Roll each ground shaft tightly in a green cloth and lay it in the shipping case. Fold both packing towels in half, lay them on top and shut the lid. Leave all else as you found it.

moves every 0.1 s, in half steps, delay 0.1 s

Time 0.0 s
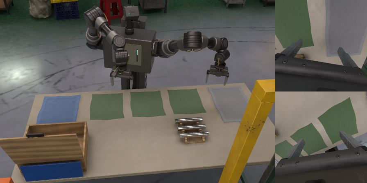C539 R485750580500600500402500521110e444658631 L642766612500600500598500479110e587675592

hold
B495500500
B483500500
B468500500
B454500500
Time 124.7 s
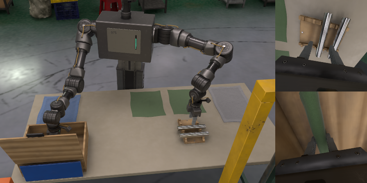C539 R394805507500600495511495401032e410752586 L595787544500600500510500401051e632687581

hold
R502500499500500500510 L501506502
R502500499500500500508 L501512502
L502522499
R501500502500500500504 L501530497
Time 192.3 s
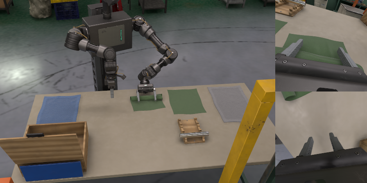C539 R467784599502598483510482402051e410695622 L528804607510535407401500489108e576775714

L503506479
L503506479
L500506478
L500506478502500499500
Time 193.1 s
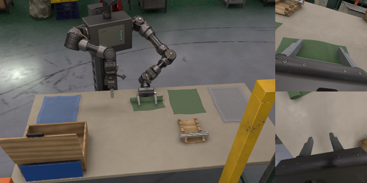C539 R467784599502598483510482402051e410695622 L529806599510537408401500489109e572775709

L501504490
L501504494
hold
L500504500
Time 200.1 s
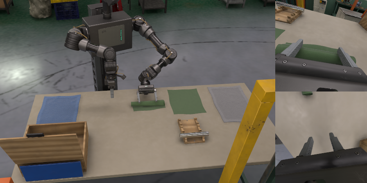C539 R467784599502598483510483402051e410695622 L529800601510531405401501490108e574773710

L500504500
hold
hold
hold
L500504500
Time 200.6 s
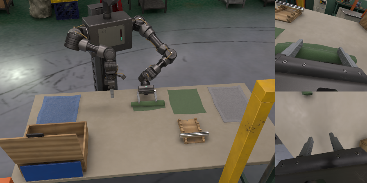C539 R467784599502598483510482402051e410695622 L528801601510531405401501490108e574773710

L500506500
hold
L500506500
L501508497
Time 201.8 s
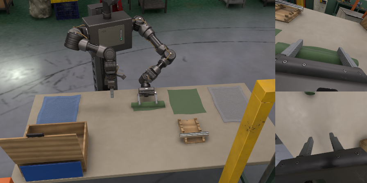C539 R467784599502598483510482402051e410695622 L529802596510531406401500489108e571774707

L500510478
L500508478503500498500
L502508480
L502508480
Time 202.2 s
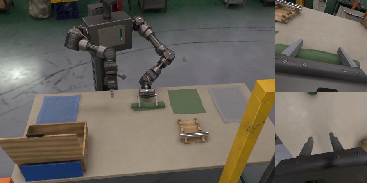C539 R467784599502598483510482402051e410695622 L529803591509533406401500490108e569773705

L502508480502500496500
L503508479
L502508480503500498500
L502508480
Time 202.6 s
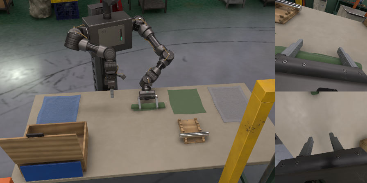C539 R467784599502598483510482402051e410695622 L530803587510534406401500490108e567773703

L500508478
L500508478502500496500
L502508480503500498500
L502508480
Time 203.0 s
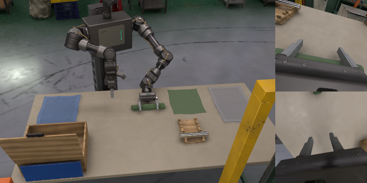C539 R467784599502598483510482402051e410695622 L530804583510535407401500489108e565772700

L502508480
L502506480
L501506483502500496500
L500506486
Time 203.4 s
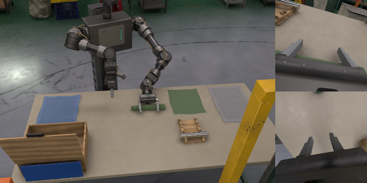C539 R467784599502598483510482402051e410695622 L531805579510536407401500489108e562772698

L501506490
L500506493
hold
L499506498
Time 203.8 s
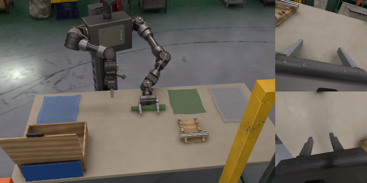C539 R467784599502598483510482402051e410695622 L531806577510537408401501489108e560771696

hold
hold
hold
L500498500500500500500
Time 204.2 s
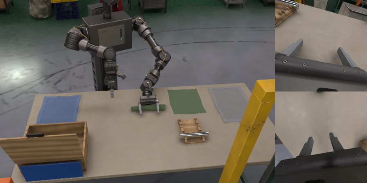C539 R467784599502598483510482402051e410695622 L531806577510537408401500489108e560771696

L500492500501502497500
L499486506498502497500
L496480517
L495480529496500500500
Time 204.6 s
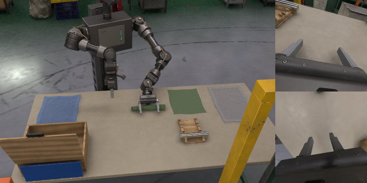C539 R467785599502598483510483402051e410695622 L531804577510537408401501490108e561771696

L495480534494500499500
L495484537493500500500
L497486535493500500500
L495492534
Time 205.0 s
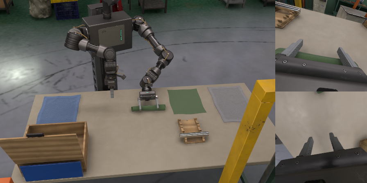C539 R467785599502598483510483402051e410695622 L530800584510533406401501490108e566771700

L497496528497502499500
L497504518497500499500
L498510508
hold
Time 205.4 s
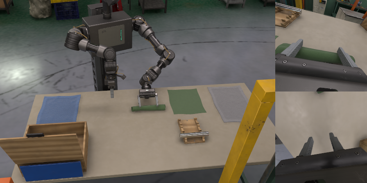C539 R467784599502598483510483402051e410695622 L530800589510531406401501490108e569772704

L500504500
hold
hold
hold
L500506500
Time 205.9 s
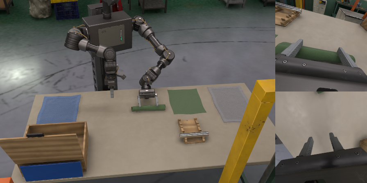C539 R467785599502598483510482402051e410695622 L530801589510531405401500490108e569772704

hold
L500508500
hold
L501508497
L502510492
L501510487
L502510485503500498500
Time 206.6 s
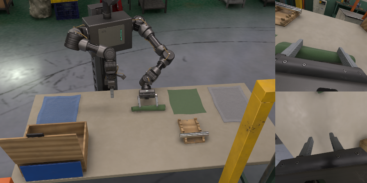C539 R467784599502598483510482402051e410695622 L530801589510530405401500490108e568773704

L503512482505502497500
L503510479
L503510479505500497500
L502510480
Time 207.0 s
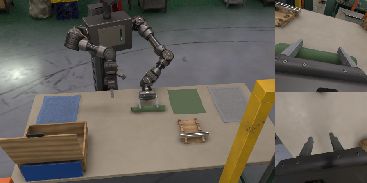C539 R467784599502598483510482402051e410695622 L530801585509531405400500490108e566772701

L502510480
L502510480
L502508480503502498500
L503508479
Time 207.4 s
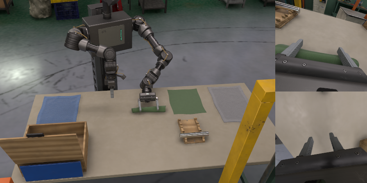C539 R467784599502598483510482402051e410695622 L530802581509532406401500490108e564772699

L503508479505500497500
L502508480
L502508480
L503508479
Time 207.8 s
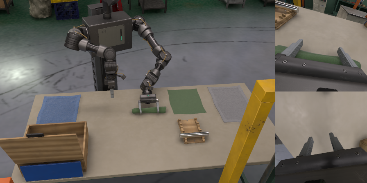C539 R467784599502598483510482402051e410695622 L531803577509534407400500490108e561771696

L503508479503500498500
L503508479
L503508479
L502508480502500499500
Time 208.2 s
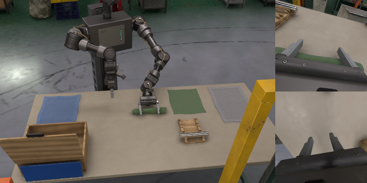C539 R467784599502598483510482402051e410695622 L531804573509536407400500490108e557770693

L503508479
L503508482
L503506482503500498500
L502506485
